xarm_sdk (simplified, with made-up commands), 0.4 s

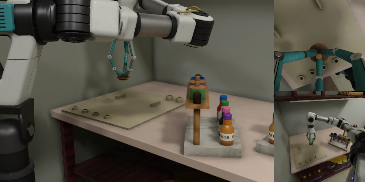R 492 -255 160, 5 3 -100, -100 8 -5, 10, tips 0 -12 198, 9 5 199, -10 6 199. Base. Camera -902 -482 467, 96 12 -26, 12 -99 -3
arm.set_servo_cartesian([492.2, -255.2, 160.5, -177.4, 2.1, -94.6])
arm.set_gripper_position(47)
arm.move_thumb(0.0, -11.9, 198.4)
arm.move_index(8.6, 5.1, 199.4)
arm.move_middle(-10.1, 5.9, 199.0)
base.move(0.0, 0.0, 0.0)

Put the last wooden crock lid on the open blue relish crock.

arm.set_servo_cartesian([423.1, -353.8, 189.9, -177.8, 1.5, -103.5])
arm.set_gripper_position(0)
arm.move_thumb(0.0, -6.6, 196.6)
arm.move_index(0.7, 0.9, 196.3)
arm.move_middle(-1.9, 1.2, 195.9)
